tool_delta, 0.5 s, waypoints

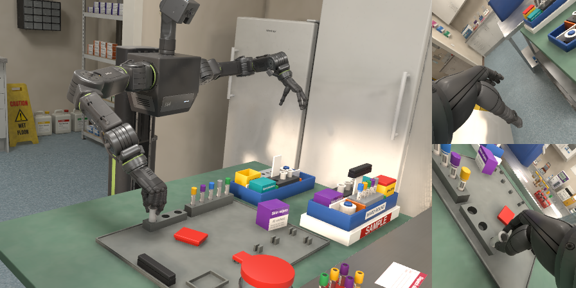R -122 491 1086, 0 100 0, 92 0 -40, 6, tips 13 26 104, 13 53 105, 6 37 56, -8 33 51, -17 33 46. L 352 322 1891, 0 100 0, -82 0 57, 81, tips 13 10 103, 18 -89 104, 3 -90 105, -11 -90 102, -24 -88 86. Base. Camera 552, 2 27 96, 100 -9 0

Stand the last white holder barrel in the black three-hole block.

R538519409500501498494t501512497i502488496m500501497r500501497l500501498 L500500500500500500500 B500500500
